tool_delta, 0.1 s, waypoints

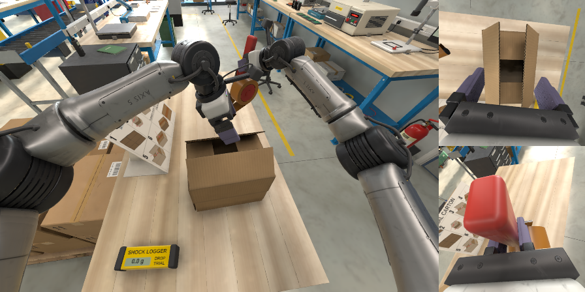R 92 262 603, -54 49 68, 83 18 53, 22. L 26 288 318, 42 91 1, 3 0 -100, 94. Base. Head -12 50. Camera 625, 0 77 64, 100 0 0

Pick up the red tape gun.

R502501498500499502478 L502500500 B503532455 E499500
